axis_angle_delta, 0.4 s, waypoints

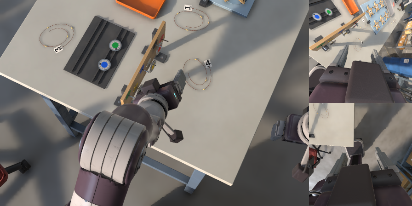R 354 -179 1180, 11 -2 -99, 0 -100 2, 87. L 461 124 1076, 73 -9 -67, 33 -82 47, 72. Base. Camera 70 77 2160, 29 6 -95, 20 -98 0

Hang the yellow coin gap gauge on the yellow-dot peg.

right position: 7.9 1.0 -1.2; rotation: -0.27 -0.75 0.60 16.8; gripper: 8.1
left position: 0.4 -0.7 -2.5; rotation: -0.21 -0.95 0.24 17.2; gripper: 6.6
